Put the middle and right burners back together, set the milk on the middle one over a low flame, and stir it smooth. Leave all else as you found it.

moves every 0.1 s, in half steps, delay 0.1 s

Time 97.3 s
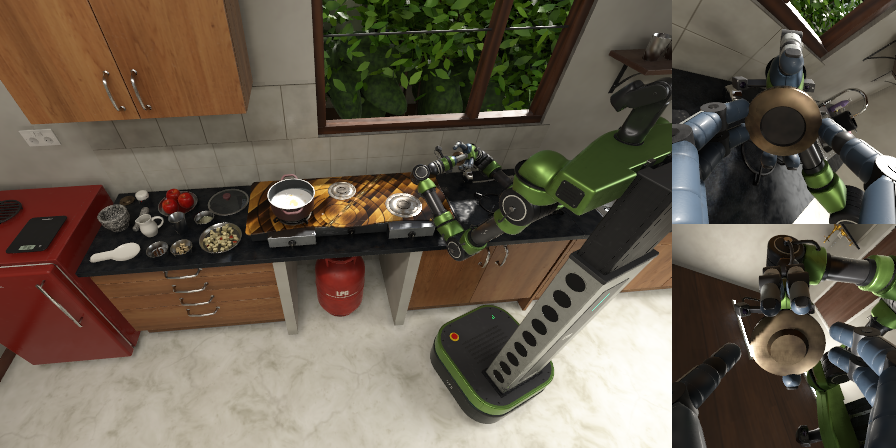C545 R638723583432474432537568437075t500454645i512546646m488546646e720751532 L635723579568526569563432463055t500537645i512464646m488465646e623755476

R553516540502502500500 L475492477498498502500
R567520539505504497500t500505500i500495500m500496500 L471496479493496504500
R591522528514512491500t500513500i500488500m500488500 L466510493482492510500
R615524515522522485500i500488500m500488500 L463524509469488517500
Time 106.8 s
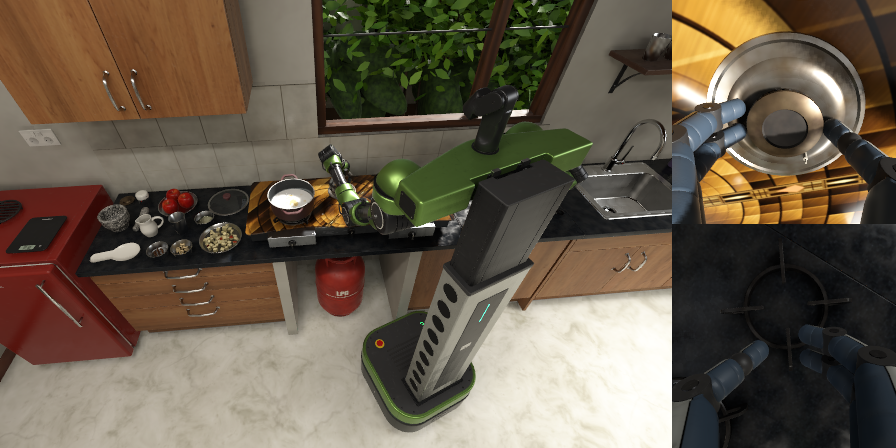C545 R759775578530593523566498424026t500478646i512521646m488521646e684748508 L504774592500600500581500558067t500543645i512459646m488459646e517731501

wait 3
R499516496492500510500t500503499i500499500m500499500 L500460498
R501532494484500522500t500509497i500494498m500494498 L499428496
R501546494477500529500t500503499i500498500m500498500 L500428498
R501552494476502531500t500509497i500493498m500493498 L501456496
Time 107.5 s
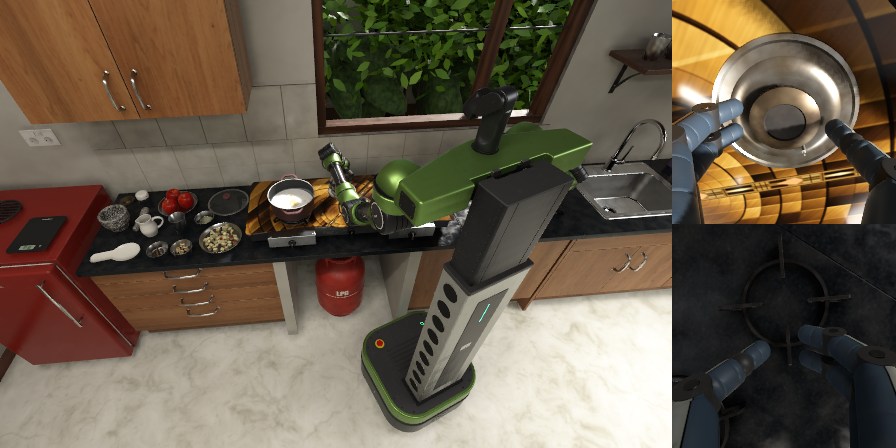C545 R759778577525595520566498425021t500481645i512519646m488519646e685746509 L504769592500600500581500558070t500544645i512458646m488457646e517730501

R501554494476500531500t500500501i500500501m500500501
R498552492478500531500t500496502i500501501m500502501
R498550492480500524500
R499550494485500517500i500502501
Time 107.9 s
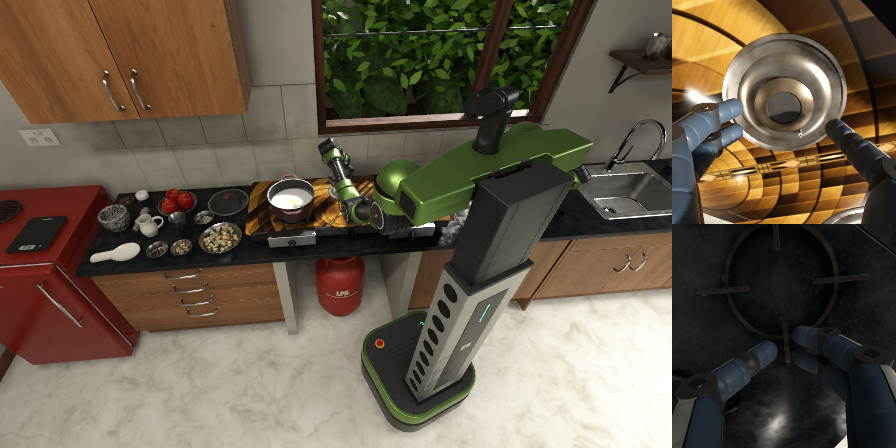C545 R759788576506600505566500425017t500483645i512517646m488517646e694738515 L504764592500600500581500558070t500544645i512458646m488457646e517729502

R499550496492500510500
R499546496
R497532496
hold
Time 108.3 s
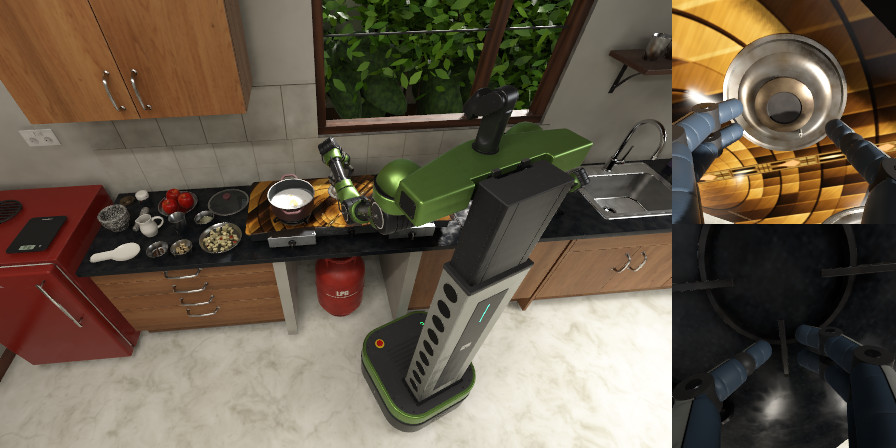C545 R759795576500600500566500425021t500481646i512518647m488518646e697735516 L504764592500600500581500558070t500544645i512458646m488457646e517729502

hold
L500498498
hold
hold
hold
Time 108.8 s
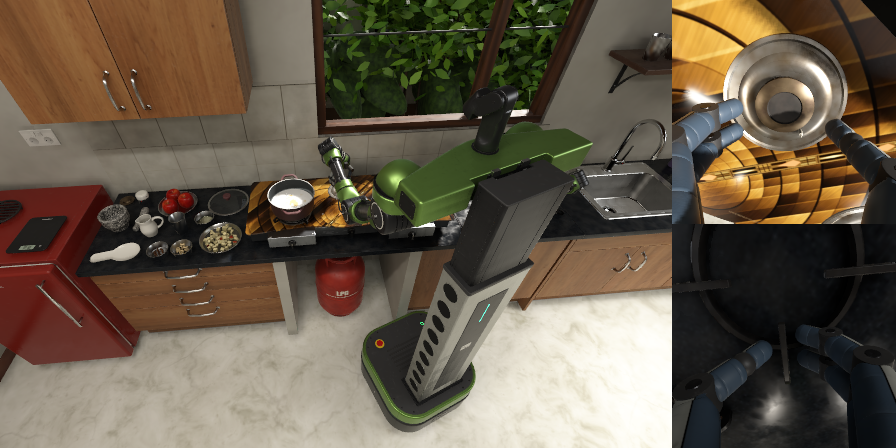C545 R759797576500600501566500425020t500481645i512518647m488518646e697735516 L504764592500600500581500558070t500544645i512458646m488457646e517729502

Rt500503501i500495500m500496500
Rt500504500m500495500
Rt500505500i500494500
Rt500505500i500494500m500494500
Rt500505500i500494500m500493499
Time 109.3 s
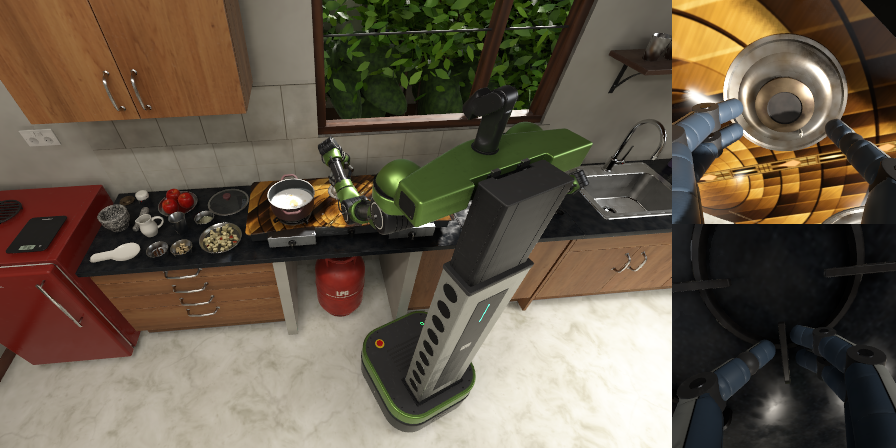C545 R759797576500600501566500425013t500484645i512513647m488517647e697735516 L504764592500600500581500558070t500544645i512458646m488457646e517729502

R500504498t500505500i500494500m500493499
Rt500505500i500494500m500492499
Rt500505500
Rt500499500i500499499m500491498
Rt500499500m500490498
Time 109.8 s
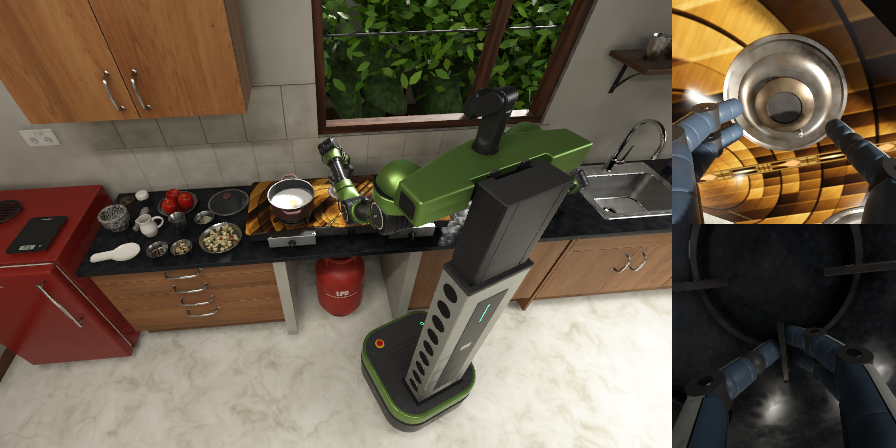C545 R759797575500600500565500424004t500489645i512508647m488513649e697735516 L504764592500600500581500558070t500544645i512458646m488457646e517729502

Rt500505498i500493497m500492496
R500504498500500500500t500516493i500486494m500486493
Rt500525487i500480490m500478489
Rt500525486i500478489m500478489
Rt500520489i500477488
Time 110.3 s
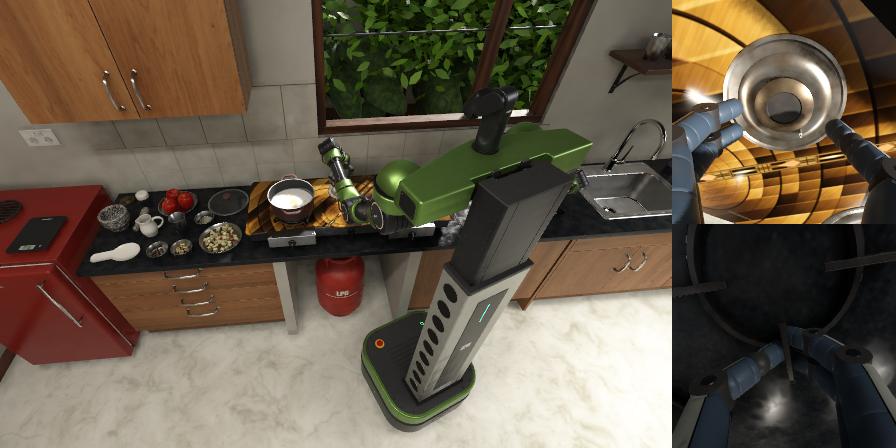C545 R759798576500600500566500424000t500495643i512506647m488509646e697735517 L504764592500600500581500558070t500544645i512458646m488457646e517729502

Ri500477487
hold
Rt500514493i500481490m500483492
Rt500512494i500483491m500485493
Rt500514493i500481490m500483492
Rt500517491i500479488m500481490
R489480498t500519489i500477487m500479489 L493472495503498504500t500508500i500491500m500492500
R473446499 L482428491508496509500t500513500i500486500m500486500
R443422499504502499500t500514493i500481490m500483492 L471386486513492516500
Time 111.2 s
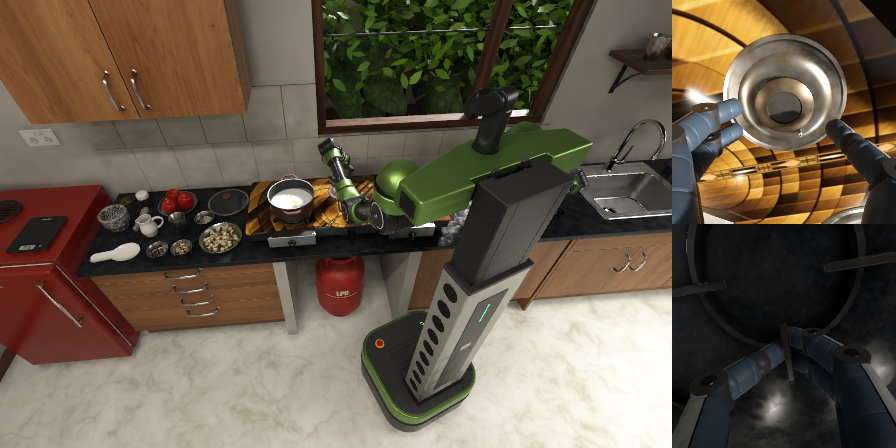C545 R758797575500600500565500424000t500495643i512505647m488508646e697735516 L504763592500600500581500558073t500546645i512456646m488456646e517729502

R406418499506502499500t500512495i500483491m500485493 L462364481516490519500t500507500i500493500m500493500
R375428497508502500500t500514493i500481490m500483492 L450364475517490521500
R357436498510502500500t500517491i500479488m500481490 L439374471517490521500
R353440499510504500500t500519489i500477487m500479489 L422392467517490521500
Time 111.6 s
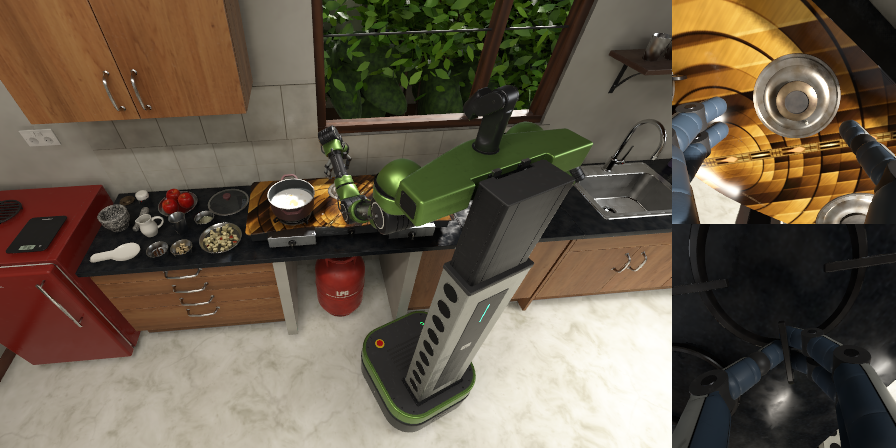C545 R746786576500600503565502424000t500494643i512505647m488508646e687744513 L498744590490599508578503562096t500557645i512444647m488444646e516729502

R351442500511504502500 L404412460518490521500
R351442500511502502500 L387430454518490521500
R349442498509502502500t500519490 L373444448517490521500
R349442498508502500500 L365454446517490521500
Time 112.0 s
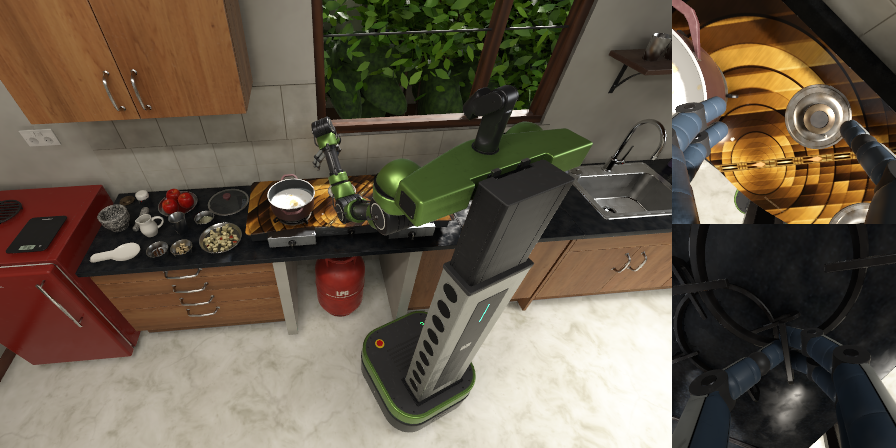C545 R723777576500600508563506423000t500495643i512505647m488508646e672753507 L484728584478596517574505567097t500558645i512444647m488444646e510727501

R349442500508502500500 L360458445517490521500
R349444500508500500500 L358460445518490521500
R351444500508500500500 L358460445518490521500
R349448500508498500500 L358462445518490521500
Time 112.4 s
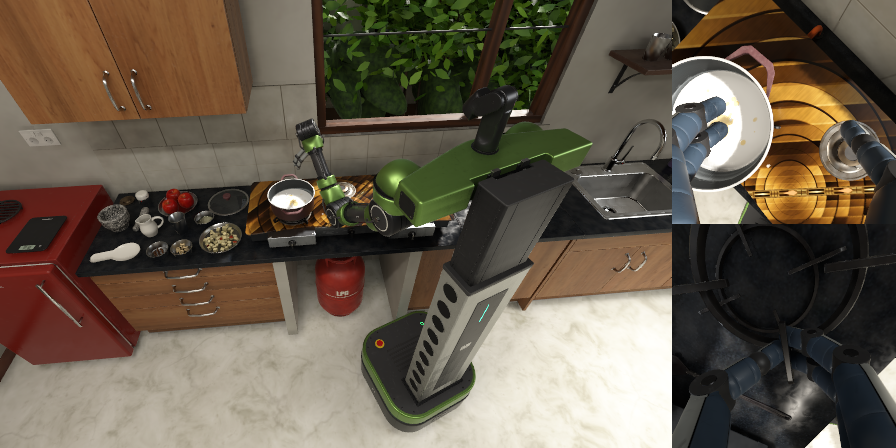C545 R699768576501599512562509422000t500495643i512505647m488508646e659758501 L462721576466591524570507571097t500558645i512444647m488444646e502728496

R349452500508498500500 L358462445517490521500
R347460500 L358460445517490523500
R345464499506496501500 L360460445517490523500
R345468499506494501500 L360460445519490523500
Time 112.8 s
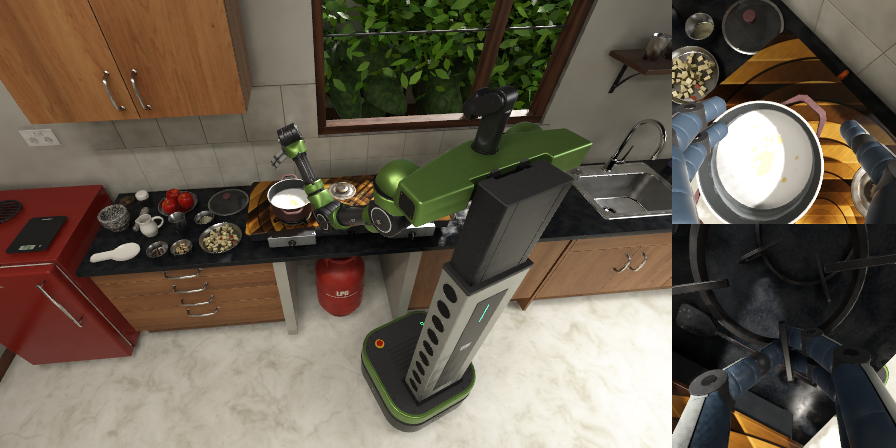C545 R675760576501599516563512423000t500495643i512505647m488508646e650761496 L439715568455584531565508575097t500558645i512444647m488444646e493727490

R345468499506494499500 L360460445518490521500
R345468501504492499500 L360460443518490521500
R345468501502492500500 L360460443518488521500
R347468500502490500500 L360462445519488523500
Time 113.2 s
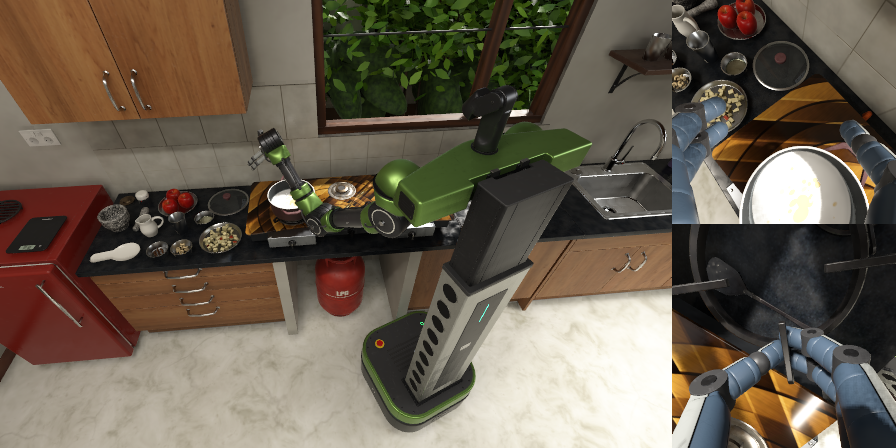C545 R649755576501598518565513425000t500495643i512505647m488508646e643762492 L416708559444574536560507580097t500558645i512444647m488444646e484725484

R347468500502490500500t500518490i500477486m500478488 L360460445517488523500
R347468500502488500500 L361460447517490523500
R345470501502488500500 L360460445517490523500
R345470501500488500500 L360460445519490523500
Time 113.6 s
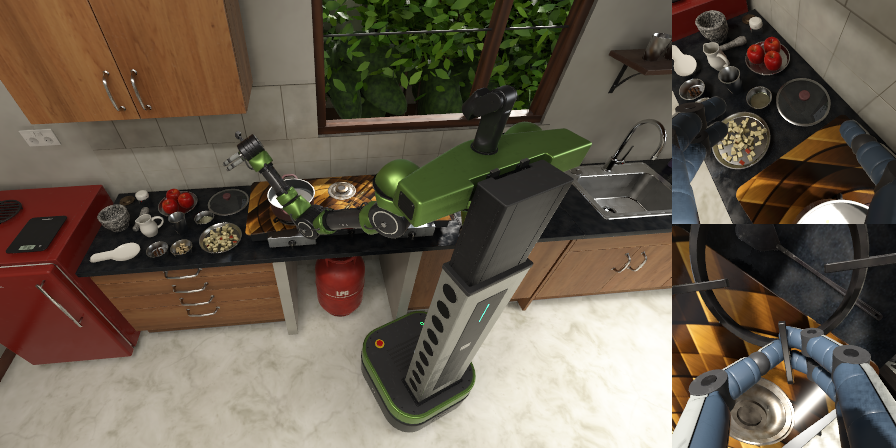C545 R624751576501598518569512429000t500494643i512505647m488508646e640761495 L393702551433564539554506584097t500558645i512444647m488444646e475721478

R345470501500488498500 L360460445519490523500
R347468500498486498500 L360460445518490521500
R347468500498484498500 L363460446518490521500
R347468500498484500500 L363460446518490521500
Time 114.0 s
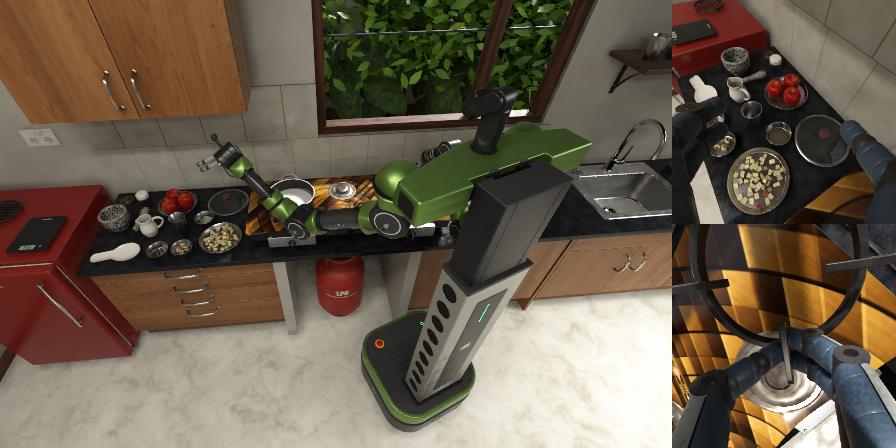C545 R599746577501598518574511434000t500494643i512505647m488508646e632759504 L369696542424551540549504587097t500558645i512444647m488444646e467714471

R347468500498482500500t500517491 L363460446519488523500
R349468500496482499500 L387466454516490519500
R349468500496480499500 L431476469
R349468500496480499500
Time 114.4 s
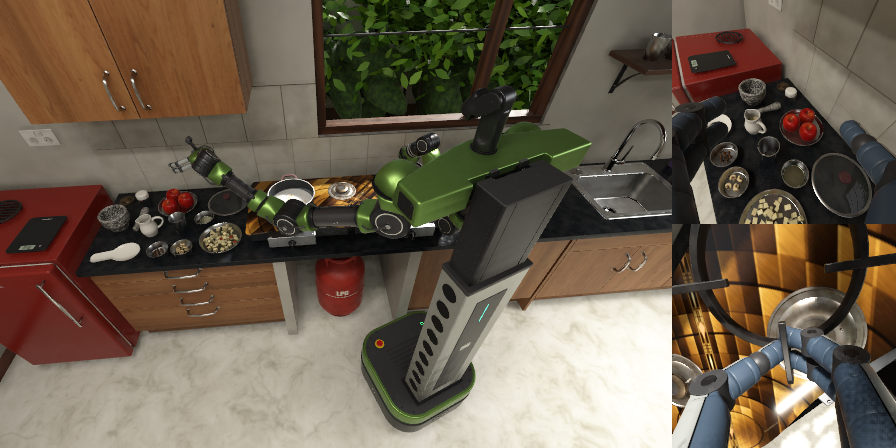C545 R574741577501599516580509441000t500494643i512505647m488508646e619755512 L347690534417538540544500590097t500558645i512444647m488444646e459703466

R349468500496480499500
R349468500496480499500
R347466500494478499500
R349470500494478499500
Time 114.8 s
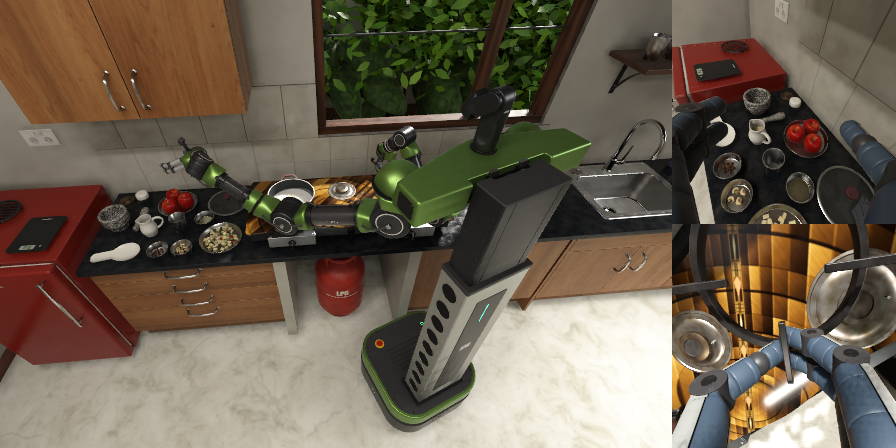C545 R549737577501599513586506450000t500494643i512505647m488508646e604747519 L343689532415535540543500590097t500558645i512444647m488444646e458701465

R353476501494476501500
R364496501492476502500
R376520503492476502500
R394552503492476500500
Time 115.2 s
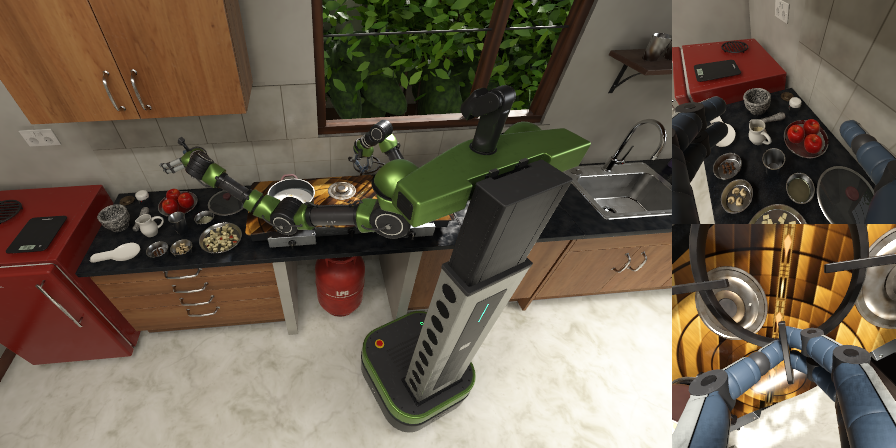C545 R525734577500600508592503461000t500494643i512505647m488508646e590736524 L343689532415535540543500590097t500558645i512444647m488444646e458701465

R411584502492474500500
R425610503492474502500
R435628501492474502500
R449614502494478501500
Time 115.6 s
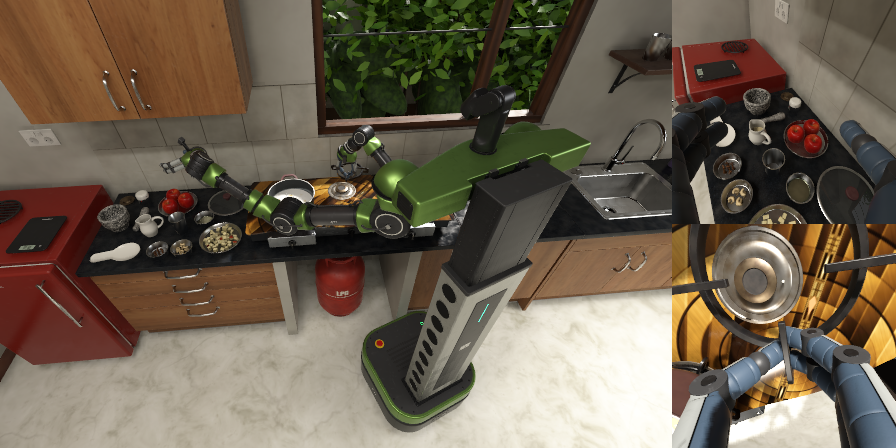C545 R507747577501600502597500476000t500494643i512505647m488508646e585731524 L343689532415535540543500590097t500558645i512444647m488444646e458701465

R472574502t500516492i500476486m500477487
hold
L504496497
R504502499500500502500
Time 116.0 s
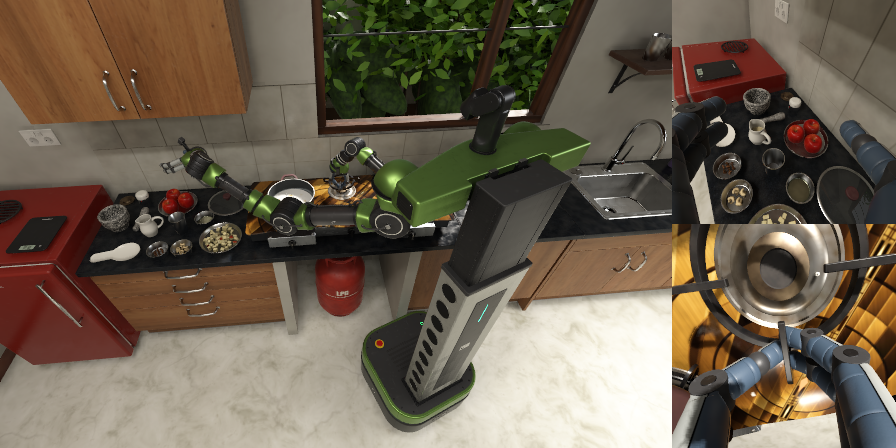C545 R501759577501600500599499484000t500494643i512504647m488508646e584731524 L343689532415535540543500590097t500558645i512444647m488444646e458701465

R504500499
hold
hold
R504498499 L506496499
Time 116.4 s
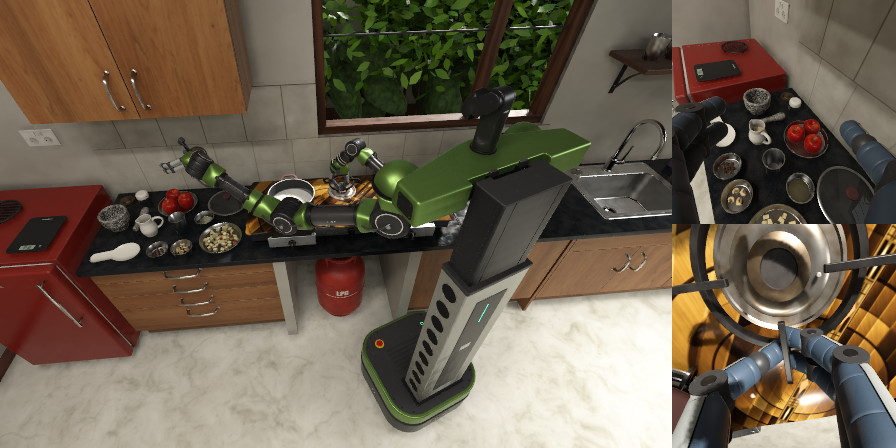C545 R502760577500600500599500484000t500494643i512504647m488508646e585731524 L343689532415535540543500590097t500558645i512444647m488444646e458701465

R506498501 L508494500
hold
R506496499
hold
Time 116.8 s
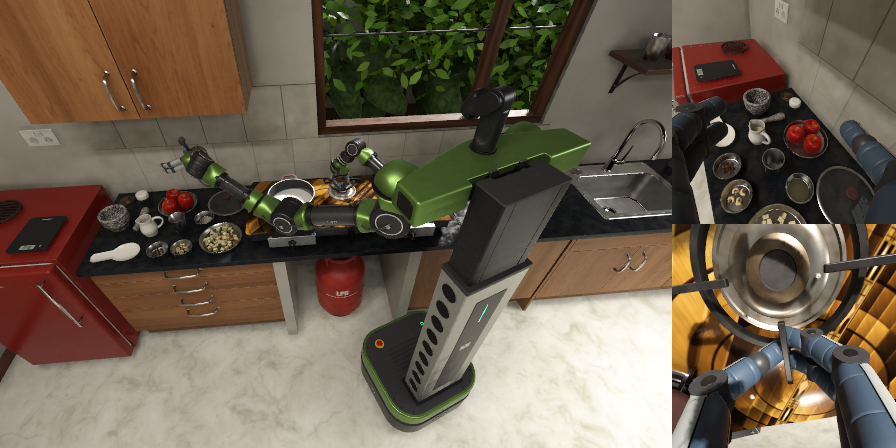C545 R502760577500600500599500484000t500494643i512504647m488508646e585731524 L343688532415535540543500590097t500558645i512444647m488444646e458701465

hold
hold
R506524499504500499500
R508550498
R508562498504500499500
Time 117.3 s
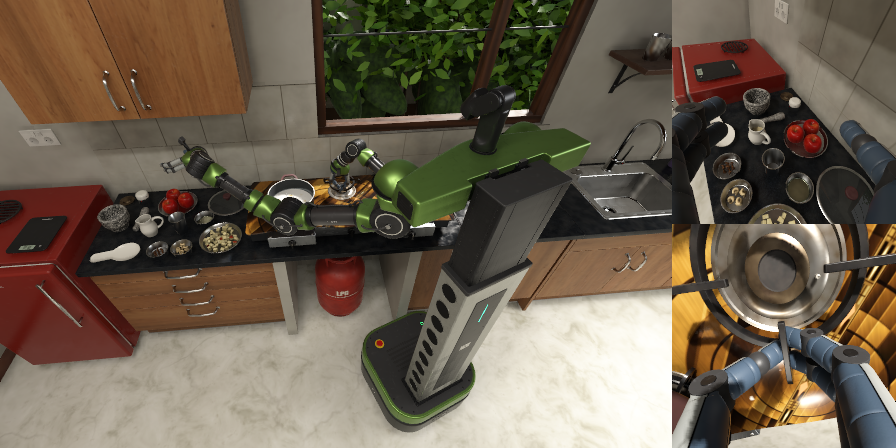C545 R502762577500600500599500484000t500494643i512504647m488508646e585732524 L343688532415535540543500590097t500558645i512444647m488444646e458701465

R506554499
R504540499
R504528499
Rt500516493i500476485m500477486
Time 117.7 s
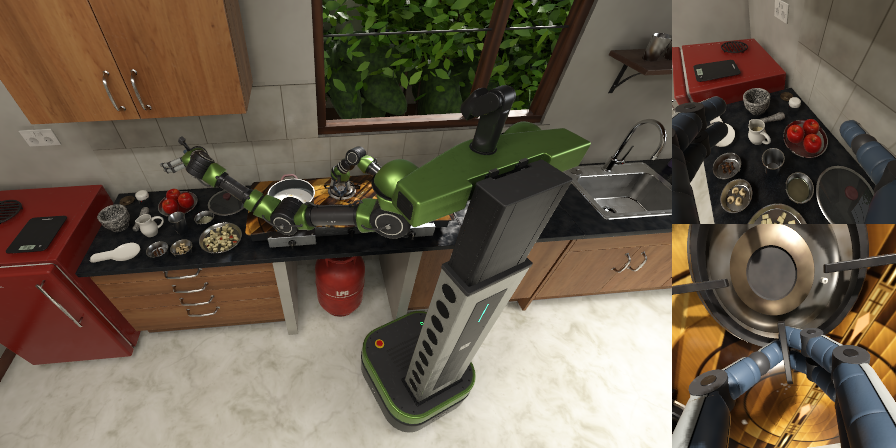C545 R503771577501600501599499484000t500494643i512504647m488507646e587734522 L343688533415535540543500590097t500558645i512444647m488444646e458701465

hold
hold
Rt500512495i500481489m500482490 L543520489500496488500t500499500
Rt500504498i500493497m500494497 L582544479501490475500
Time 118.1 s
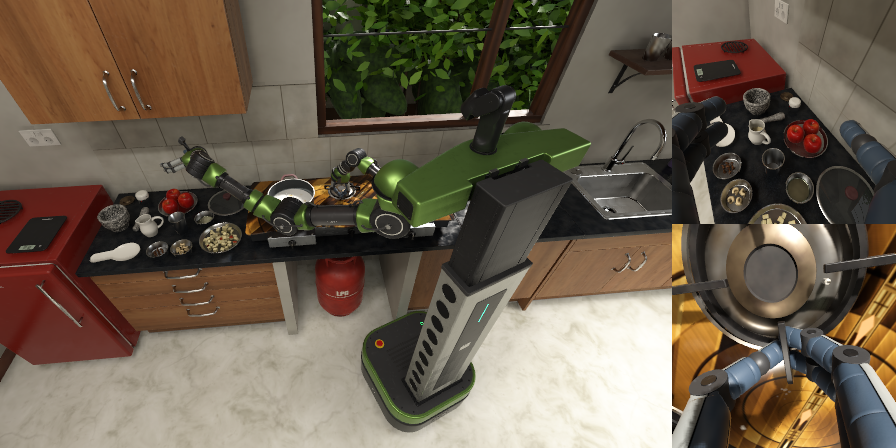C545 R503772577500600502599500484000t500494643i512504647m488507646e587735522 L343688532415536540543500590097t500558645i512444647m488444646e458701465

R504500499t500499500i500501500m500501500 L613566473501486465500
Rt500498500i500502500m500502500 L623570471502484461500
Rt500496500i500502499m500503500 L627574470502484459500
Rt500495501i500503499m500504500 L629574470504484458500
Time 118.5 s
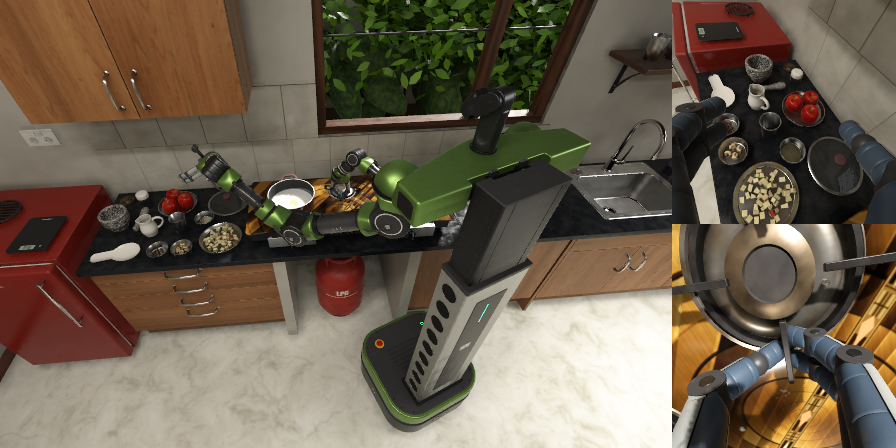C545 R503772577500600502599500484000t500493643i512508648m488510646e588735522 L360699529421550535535492593096t500557645i512444647m488444646e465716465

R502498498t500488502i500511499m500509500 L628576468504484458500
Rt500486502i500513499m500509500 L629576470502484459500
Rt500487502i500508500m500505500 L627576470501486457500
R504494499t500488501i500505500m500503500 L627576470501486457500
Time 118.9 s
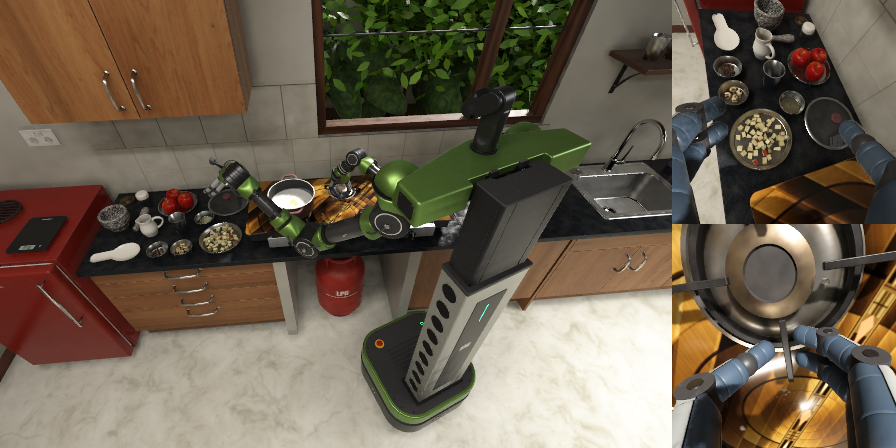C545 R503772577500600502599500484020t500481645i512518646m488518646e587735522 L380712524431566529524483596096t500557645i512444647m488444646e475730463

R512460500500502500500t500481500i500510500m500510500 L624576469501484457500
R527422501502504502500t500473499i500517500m500518500 L625578471501484457500
R556400505504510501500t500477499i500524500m500524500 L619582472501484457500
R587404507507516503500t500480500i500526500m500527500 L609590472501484457500
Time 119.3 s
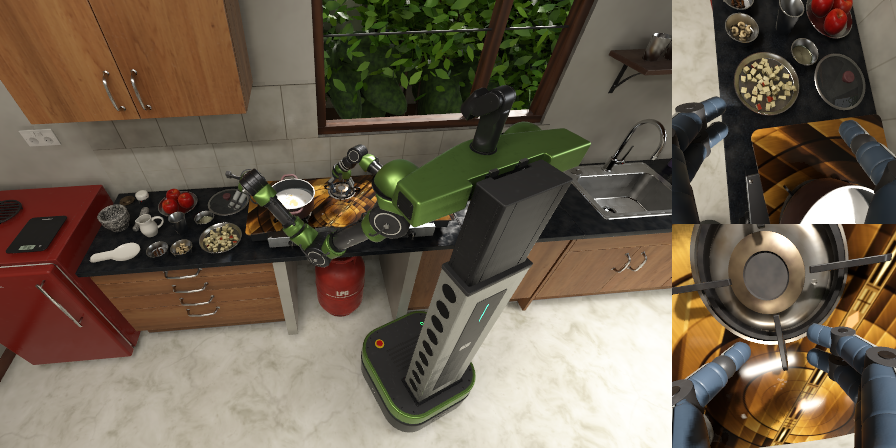C545 R506763578500600503598501482063t500454645i512535647m488534647e588735522 L402726519448582525510477597096t500557645i512444647m488444646e488742460

R616426509507520503500i500522500m500522500 L587604478501486457500
R635448511507522503500 L564614483502486459500
R646464513506522501500 L539588490502490471500
R650472515508522500500 L519552494501494484500
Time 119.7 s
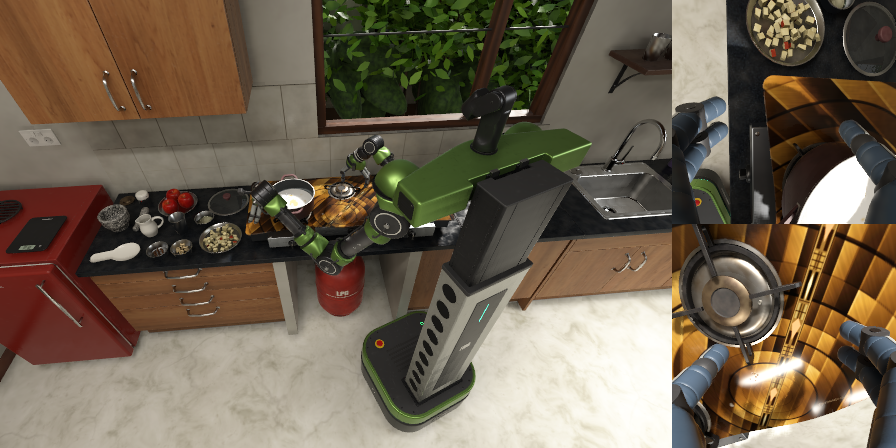C545 R523753580498600507596503472095t500443645i512555647m488555647e595740521 L413742516464590523498475597096t500557645i512444647m488444646e495748457

R652474514508522500500 L510518498
R652474514508522500500
R652474514508522500500
R652474514508522500500
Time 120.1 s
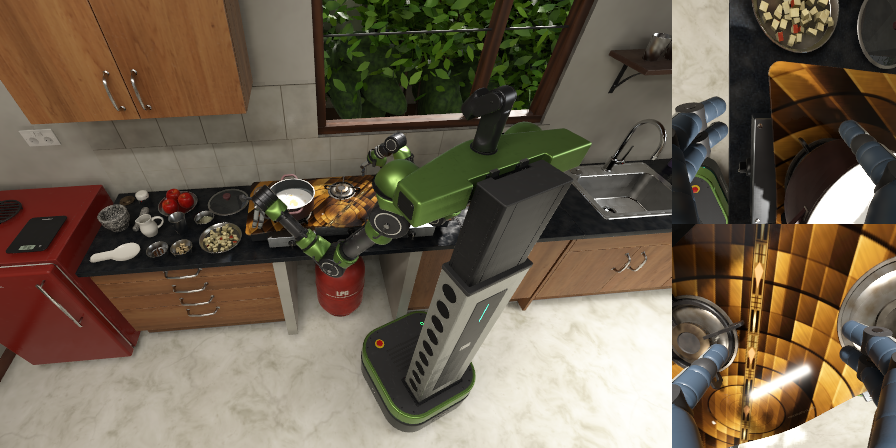C545 R546749582498599512592506461096t500443645i512556647m488556647e607748519 L415746516468592522495475597096t500557645i512444647m488444646e497749455

R652474514508524500500
R652474514506524501500
R652474514506522501500
R652476514508522500500
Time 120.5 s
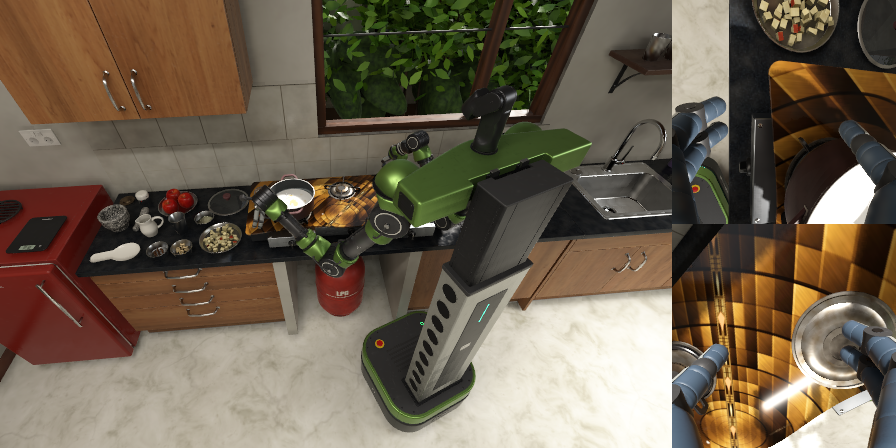C545 R570745585499599516586509450096t500443645i512556647m488556647e617753516 L415746516468592522495475597096t500557645i512444647m488444646e497749455

R652476514508522500500
R652474514508522500500
R652474514508522500500
R650474515508522500500
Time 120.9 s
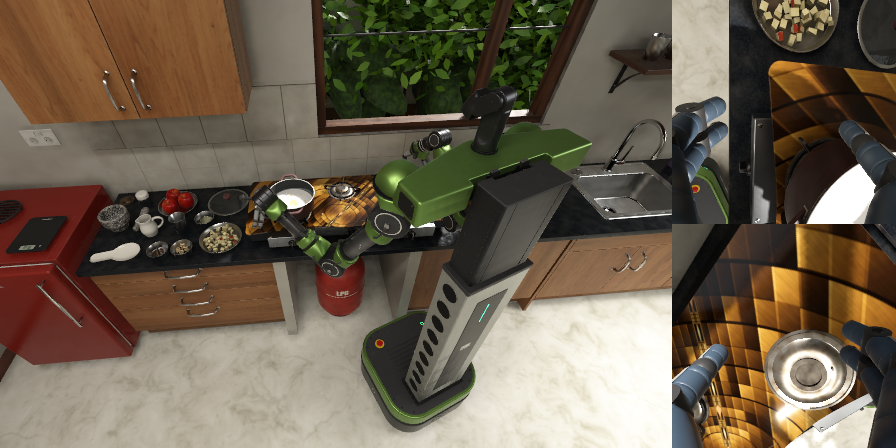C545 R594741588500598520580513441096t500443645i512556647m488556647e627755515 L415746516468592522495475597096t500557645i512444647m488444646e497749455

R650476515508522500500
R649476513508522500500
R649474513509522502500
R649474513509522502500
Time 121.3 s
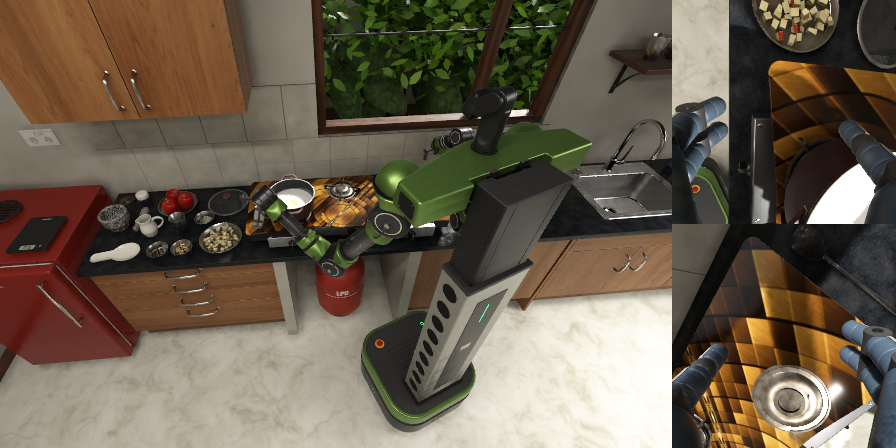C545 R621737591502597526571517431096t500443645i512556647m488556647e637756516 L415746516468592522495475597096t500557645i512444647m488444646e497749455

R650474515509524502500
R650474515508524500500
R649474513508522500500
R643476512508520500500
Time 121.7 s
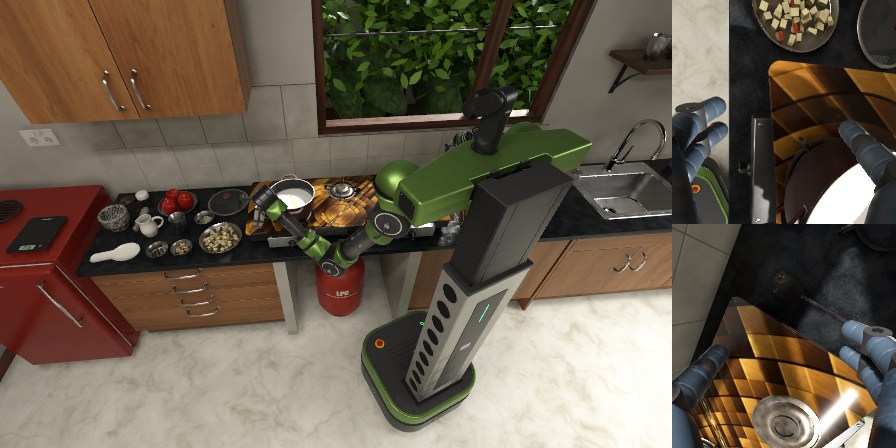C545 R645732594504595530561521424096t500443645i512556647m488556647e646755518 L415746516468592522495475597096t500557645i512444647m488444646e497749455

R604482508506516501500
R560490502
hold
hold
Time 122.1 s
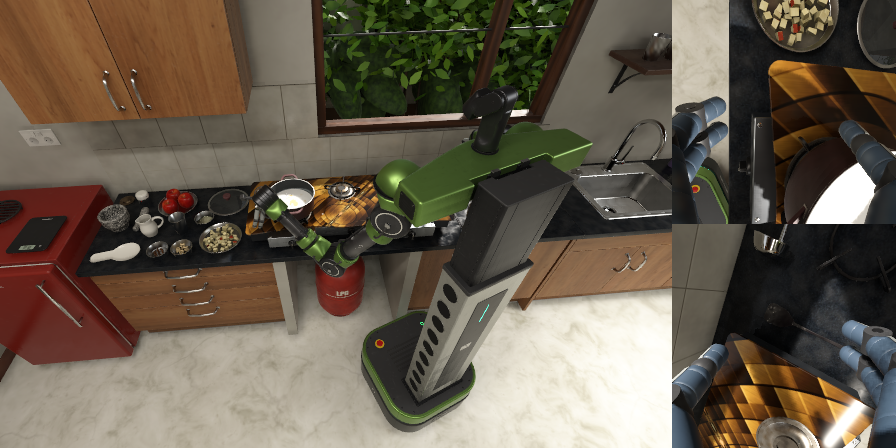C545 R657731595505595532556524420096t500443645i512556647m488556647e651754519 L415746516468592522495475597096t500557645i512444647m488444646e497749455

hold
hold
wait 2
R500498498 L499500496
hold
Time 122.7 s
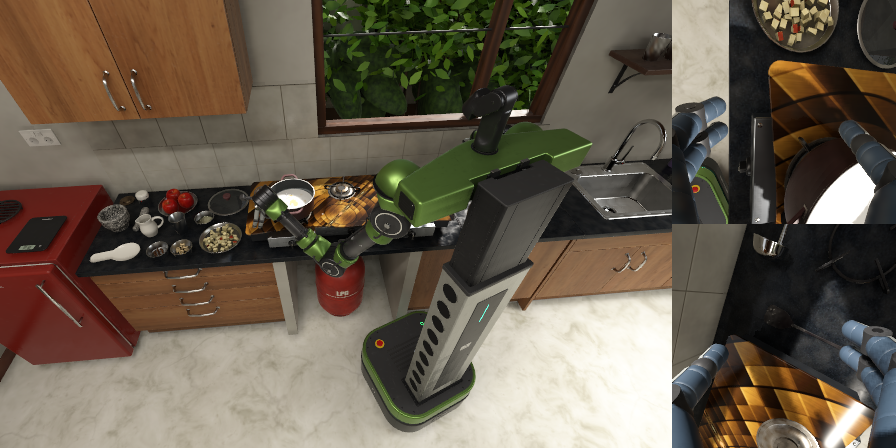C545 R658730595505595532555524420096t500443645i512556647m488556647e652754519 L415746516468592522495475597096t500557645i512444647m488444646e497749455

hold
hold
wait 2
B500503499
B500508497
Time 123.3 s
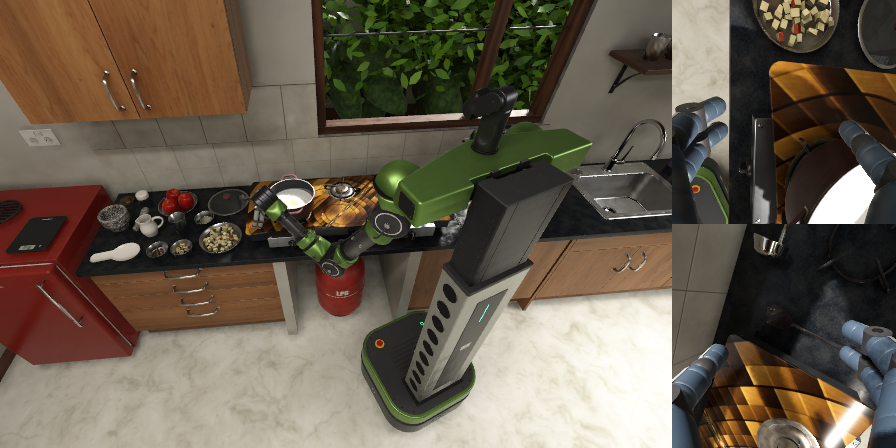C545 R657730595505595532555524420096t500443645i512556647m488556647e651754519 L415746516468592522495475597096t500557645i512444647m488444646e497749455

B500513496
B500517495
B500521493
R497498496 B500524492
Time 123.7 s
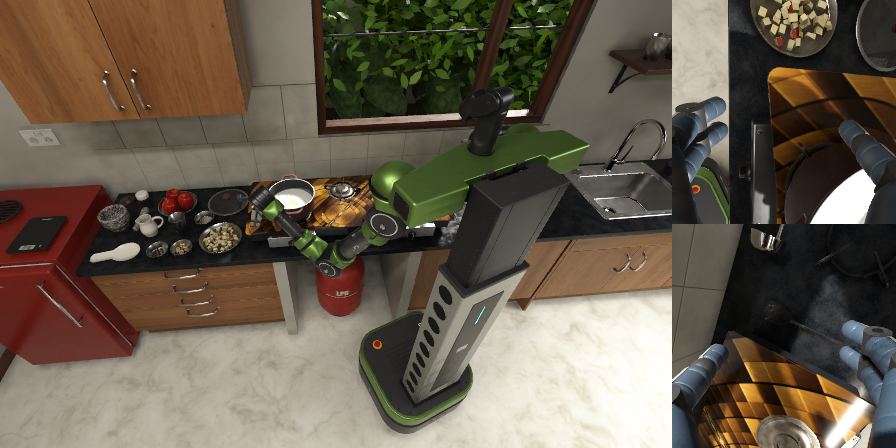C545 R655730593506595532555524420096t500443645i512556647m488556647e648754516 L412746516468592522496475597096t500557645i512444647m488444646e493749454

B500528491
B500532489
B500536488
B500539487
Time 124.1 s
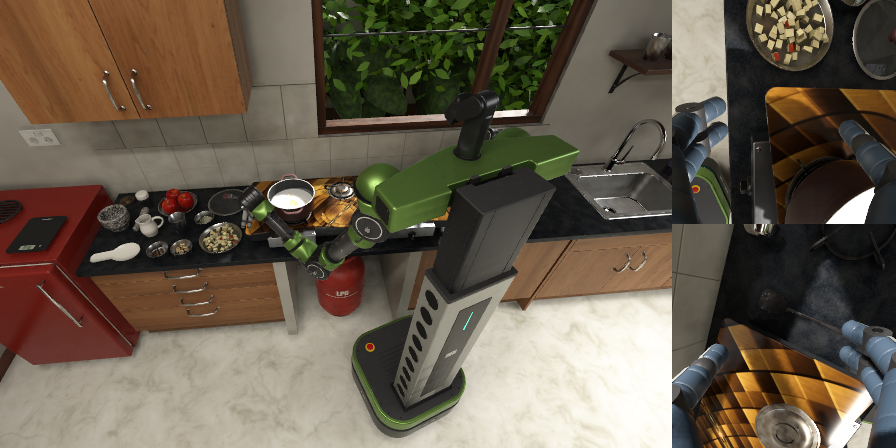C545 R648730586507595532552524418096t500443645i512556647m488556647e639754510 L403746516468592523499475597096t500557645i512444647m488444646e482749452

B500543486
B500547485
B500550484
B501552483
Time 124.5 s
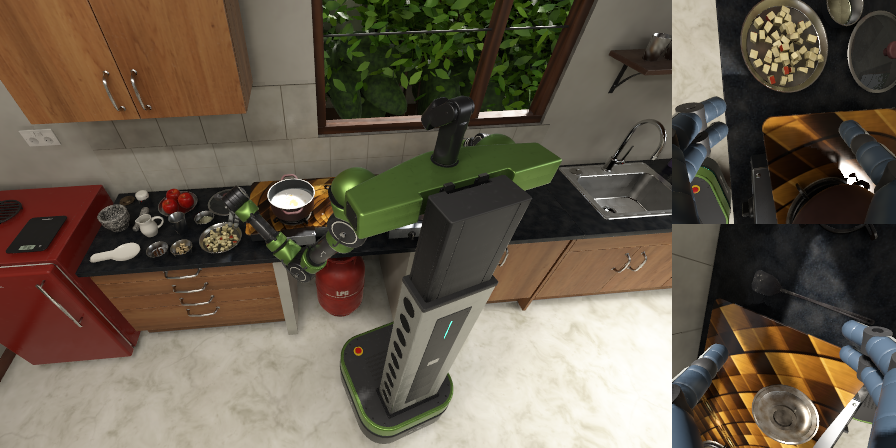C545 R638730576508595531549524416096t500443645i512556647m488556647e625754500 L389746516469592525503475597096t500557645i512444647m488444646e466749449

B501555482
B501559481
B500561480
B501563479
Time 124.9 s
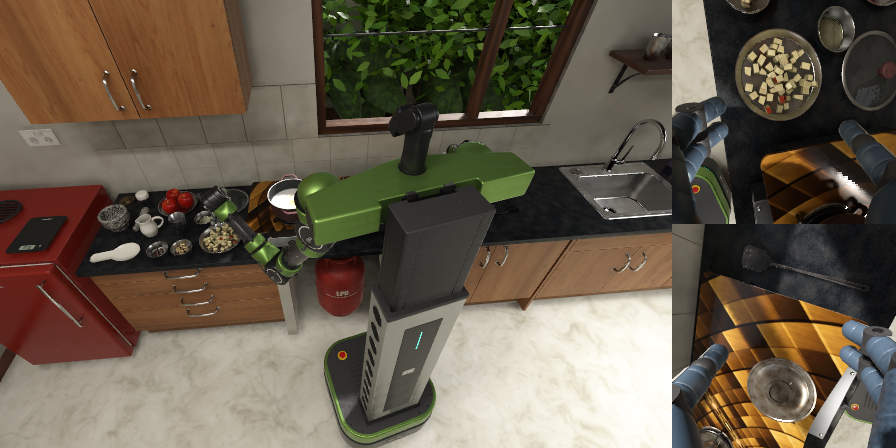C545 R623731564510595531544524413096t500443645i512556647m488556647e606754489 L372746518471592526508475597096t500557645i512444647m488444646e445749447

B501565478
B501568478
B501570477
B501571477
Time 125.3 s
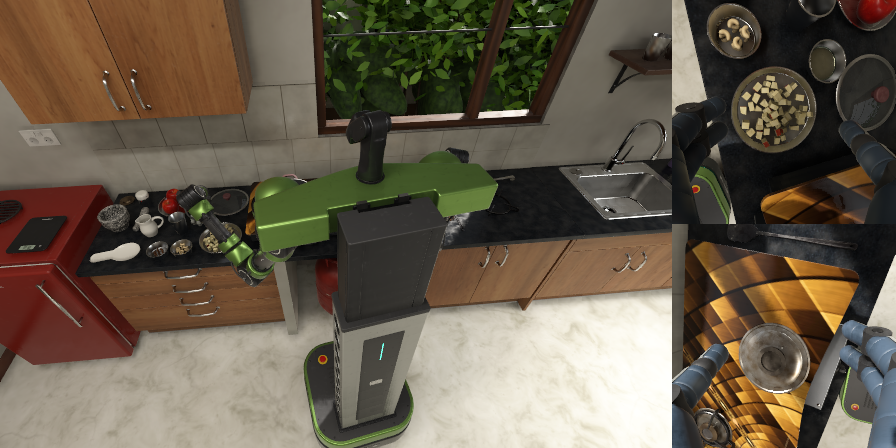C545 R605730551512595530538524411096t500443645i512556647m488556647e584754477 L351746521473592528515475596096t500557645i512444647m488444646e420749445

B501572476
B501573476
B501574476
B501575476
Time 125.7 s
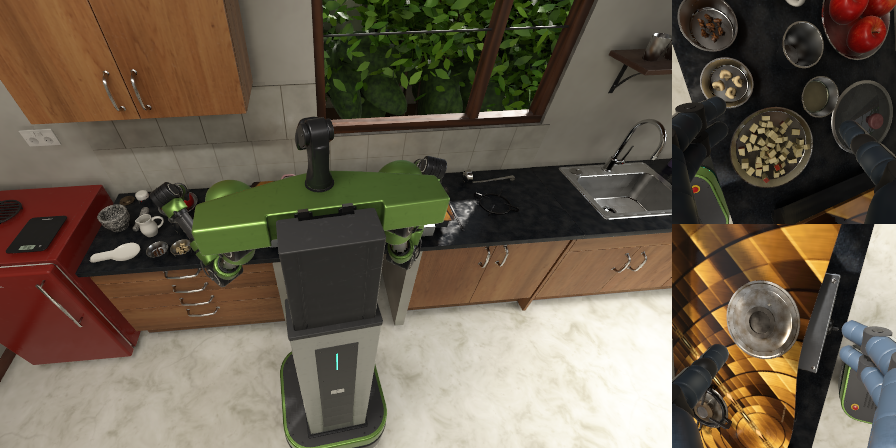C545 R581730536514595529531524408096t500443645i512556647m488556647e551754462 L326746527475592530522475594096t500557645i512444647m488444646e384749446

B501575475
B501575475
B501575475
B501575475
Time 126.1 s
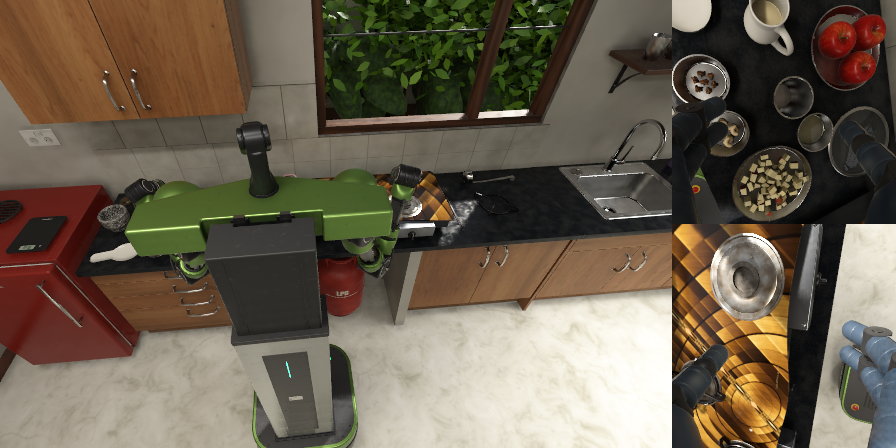C545 R561730525516595528525524406096t500443645i512556647m488556647e529754455 L306746533477592532529475593096t500557645i512444647m488444646e363749448

B501575475
B501574476
B501573476
B501572477
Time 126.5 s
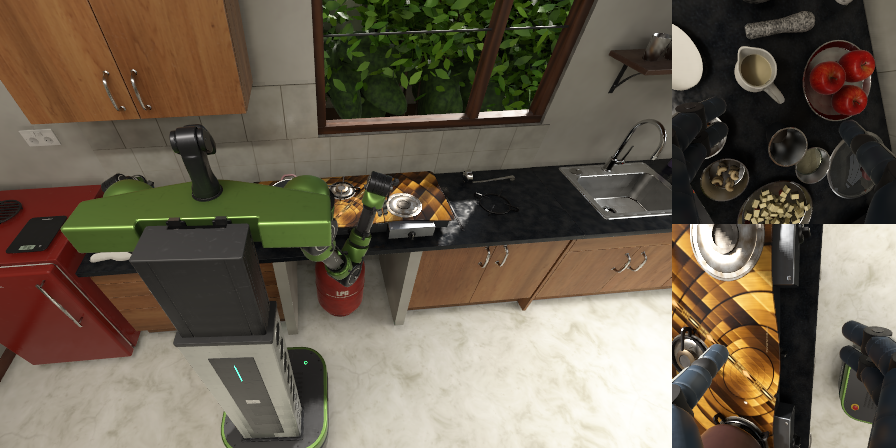C545 R538730514518595527518524404096t500443645i512556647m488556647e501754447 L284746542480592533535475590096t500557645i512444647m488444646e334749453

B501571477
B501569477
B501567478
B501564479
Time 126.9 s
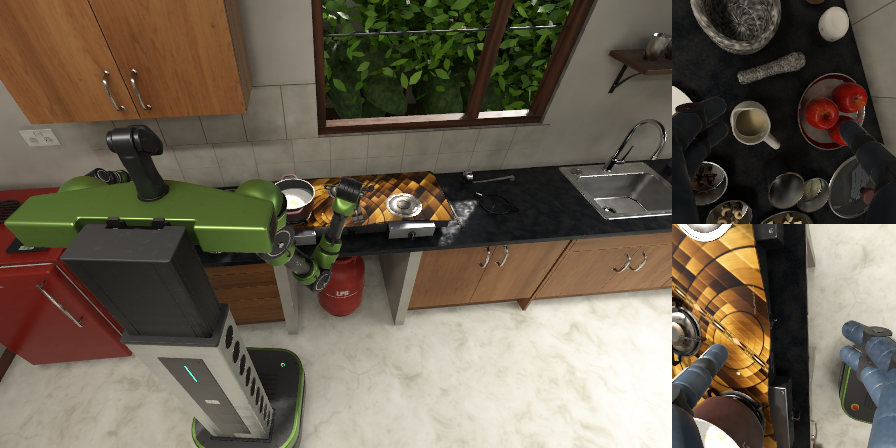C545 R515730506520595526511524403096t500443645i512556647m488556647e473754442 L263746551482592535542475587096t500557645i512444647m488444646e307749459

B501562479
B501560480
B501558481
B500555482
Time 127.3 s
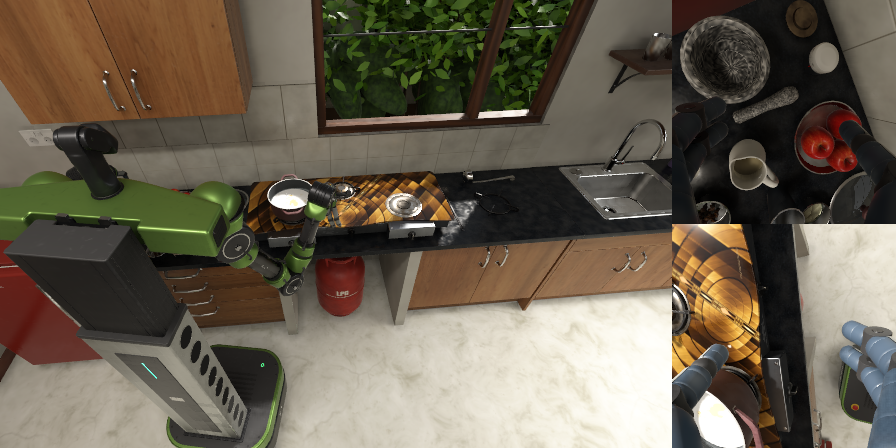C545 R494730500522595524505524403096t500443645i512556647m488556647e448754438 L246746561484592536547475585096t500557645i512444647m488444646e284749467

B500552483
B500549484
B500545485
B500542486
